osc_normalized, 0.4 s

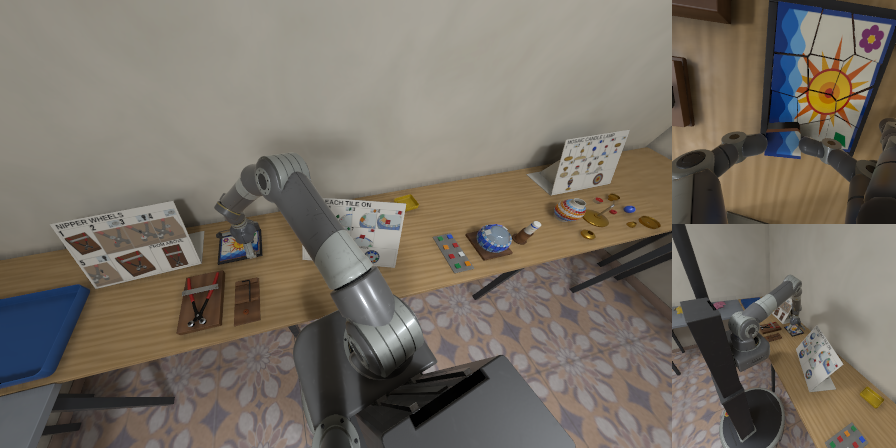R 661 244 41, 0 1 -100, 99 -12 0, 37, tips 0 -32 159, 30 121 160, 0 28 160, -30 121 160. Base. Head -25 53. Camera 8 125 922, 55 -26 -79, -42 -91 0

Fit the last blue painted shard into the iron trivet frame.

[-0.003, 0.001, -0.074, 0.037, 0.013, -0.014, 0.70, 0.000, 0.000, 0.000, 0.000, 0.000, 0.000, 0.000, 0.000, 0.000, 0.000, 0.000, 0.000, 0.000, 0.000, 0.000, 0.000, 0.000]
